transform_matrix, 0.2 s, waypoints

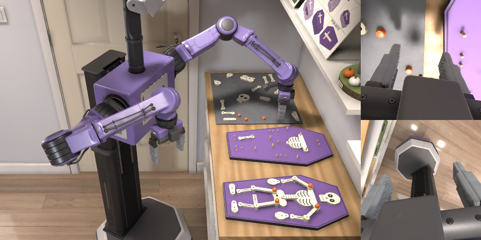R 343 -267 286, 0 0 -100, -38 -93 0, 94. L 539 456 75, 1 0 -100, 32 -95 0, 61. Base. Camera 866 -1118 1146, -39 71 -59, 88 48 -1
right matrix: 0.926 -0.379 0.001 0.343 -0.379 -0.926 0.000 -0.267 0.001 -0.001 -1.000 0.286; gripper: 0.094
left matrix: 0.949 0.316 0.011 0.539 0.316 -0.949 0.001 0.456 0.011 0.003 -1.000 0.075; gripper: 0.061
base: 0.000 0.000 0.000

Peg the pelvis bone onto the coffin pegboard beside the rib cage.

right matrix: 0.925 -0.379 0.001 0.343 -0.379 -0.925 -0.002 -0.268 0.002 0.001 -1.000 0.286
left matrix: 0.971 0.240 0.005 0.441 0.240 -0.971 0.007 0.565 0.006 -0.005 -1.000 0.074
